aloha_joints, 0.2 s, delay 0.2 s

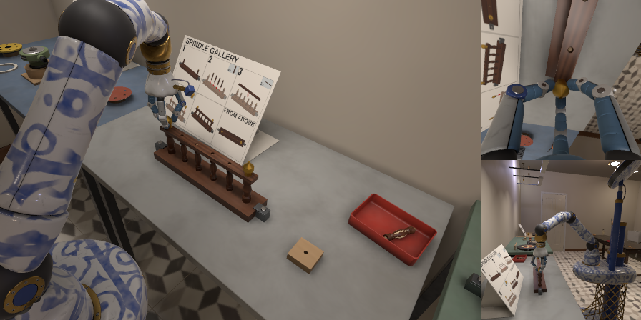R joints -14 41 34 76 -24 70 -119, 506 311 140, 1 -1 -100, -98 19 -1, 20, tips 0 -19 145, 17 9 146, -14 8 146. Torso joints 479. Base. Camera 128 -358 616, 55 54 -64, 72 -70 3
[-0.250, 0.716, 0.597, 1.332, -0.412, 1.214, -2.076, 0.14, 0.000, -0.019, 0.145, 0.017, 0.009, 0.146, -0.014, 0.008, 0.146, 0.479, 0.000, 0.000, 0.000]

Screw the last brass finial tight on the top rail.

[-0.369, 0.666, 0.389, 1.345, -0.269, 1.178, -1.192, 0.03, 0.000, 0.003, 0.133, -0.012, -0.007, 0.125, 0.015, -0.007, 0.124, 0.479, 0.000, 0.000, 0.000]
